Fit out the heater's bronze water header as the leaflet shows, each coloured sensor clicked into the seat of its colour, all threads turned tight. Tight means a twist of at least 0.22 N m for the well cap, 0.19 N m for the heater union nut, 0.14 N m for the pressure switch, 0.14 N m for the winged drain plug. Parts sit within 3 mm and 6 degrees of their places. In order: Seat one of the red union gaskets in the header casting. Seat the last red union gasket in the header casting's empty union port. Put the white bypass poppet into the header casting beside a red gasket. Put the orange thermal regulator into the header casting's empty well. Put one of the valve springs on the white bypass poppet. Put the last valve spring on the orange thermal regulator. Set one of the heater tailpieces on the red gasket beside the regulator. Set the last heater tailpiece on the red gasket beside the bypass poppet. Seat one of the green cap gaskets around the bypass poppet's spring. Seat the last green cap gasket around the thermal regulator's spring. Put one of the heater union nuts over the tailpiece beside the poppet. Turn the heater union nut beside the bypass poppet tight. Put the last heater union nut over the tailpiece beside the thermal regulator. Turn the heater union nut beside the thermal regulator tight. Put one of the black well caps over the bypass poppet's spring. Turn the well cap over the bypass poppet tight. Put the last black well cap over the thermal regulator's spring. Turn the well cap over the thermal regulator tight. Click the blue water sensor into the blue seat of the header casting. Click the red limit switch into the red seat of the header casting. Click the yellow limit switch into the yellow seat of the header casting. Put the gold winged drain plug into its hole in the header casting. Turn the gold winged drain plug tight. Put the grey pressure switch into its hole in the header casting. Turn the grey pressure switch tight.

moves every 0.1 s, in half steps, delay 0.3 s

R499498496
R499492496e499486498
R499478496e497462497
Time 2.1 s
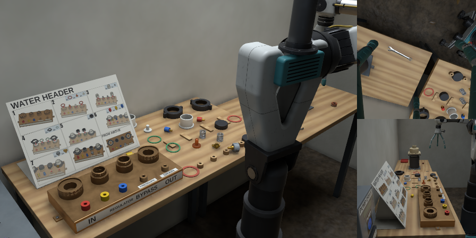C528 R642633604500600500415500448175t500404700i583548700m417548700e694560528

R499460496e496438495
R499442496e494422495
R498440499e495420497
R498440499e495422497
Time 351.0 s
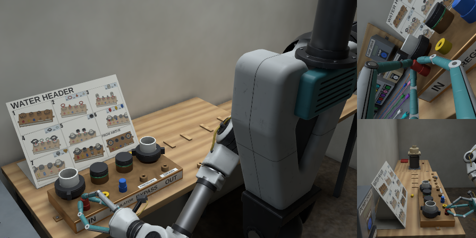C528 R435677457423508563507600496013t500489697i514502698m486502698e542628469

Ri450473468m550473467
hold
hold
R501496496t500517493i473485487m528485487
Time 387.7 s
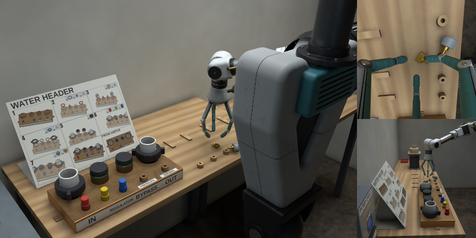C528 R539682565499600500507500400046t500471699i526515699m474515699e611581512

hold
hold
R499512496
R497528497
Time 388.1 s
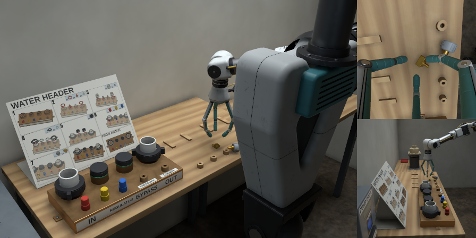C528 R540682566500600500506500400046t500471699i526515699m474515699e610581513

R497546497
R497554497
R499552496
R501540496
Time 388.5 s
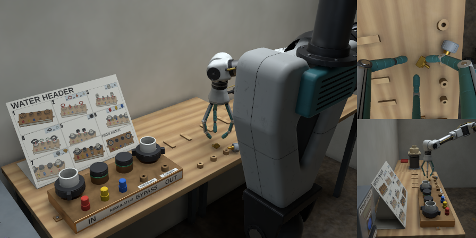C528 R540686566500600500506500400046t500471699i526515699m474515699e609583513

R501524498
hold
hold
hold
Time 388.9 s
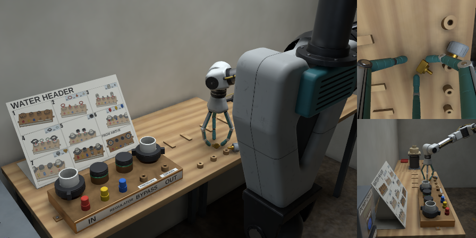C528 R540693566500600500506500400046t500471699i526515699m474515699e606586512

Rt500502500i498499500m502499500
Rt500504500i496498500m507496500
Rt500504500m508495500
Rt500504500i496498500m504498500
Rt500504500i496498500m500500501
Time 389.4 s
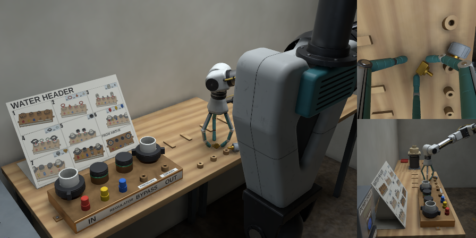C528 R540694566500600500506500400045t500471699i525515699m474515699e606586512

Rt500504500i499500500m499501500
Rt500501500i496498499m504498499
Rt500504498i491495497m510495497
Rt500508497i486492495m515492495
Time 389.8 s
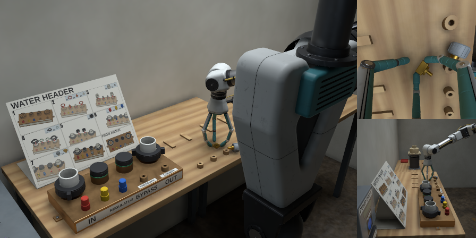C528 R540694566500600500506500400035t500478699i522513700m479511700e606586512

Rt500509497i484492495m516492495
hold
hold
Ri485496496
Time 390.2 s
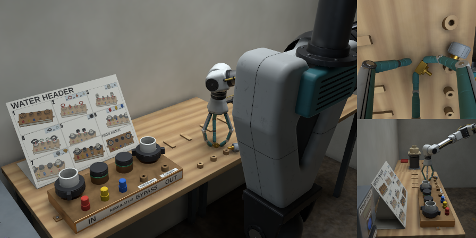C528 R540694566500600500506500400026t500485697i521509698m481507698e606586512

R499496496501502502500
R499494496
R499484496
R499468498
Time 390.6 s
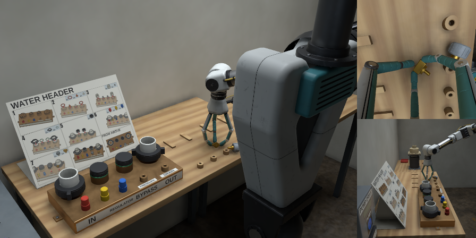C528 R540694566500600500506500400023t500488696i521507698m481505698e606586512

R499446498
R501430498
R501426496
R501434496
